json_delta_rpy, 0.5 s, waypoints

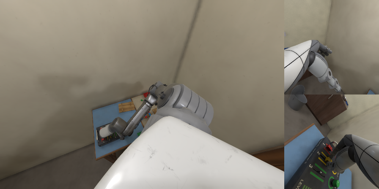R 469 -153 64, 30 -21 -93, 57 82 0, 4, tips 16 36 133, 17 63 136, 7 49 67, -11 46 60. L 281 418 756, 50 -55 -67, -80 -60 -11, 104, tips 9 10 133, 25 -112 135, 7 -113 135, -11 -113 131. Base. Head -58 47. Camera 95 -65 823, 36 -57 -74, -84 -54 0

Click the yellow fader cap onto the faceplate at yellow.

{"right": {"position": {"x": -1.0, "y": -2.3, "z": 12.1}, "grip": 0.10, "thumb": {"thumb_x": -0.3, "thumb_y": -3.5, "thumb_z": 1.2}, "index": {"index_x": -1.0, "index_y": 6.2, "index_z": 0.0}, "middle": {"middle_x": 0.0, "middle_y": -2.0, "middle_z": 7.5}, "ring": {"ring_x": 0.0, "ring_y": -3.3, "ring_z": 7.5}}, "left": {"position": {"x": -0.2, "y": -0.1, "z": 0.2}, "rotation": {"roll": 0.0, "pitch": -0.1, "yaw": 0.0}}, "base": {"forward": -0.1, "left": -0.1, "turn_left": 0.0}}
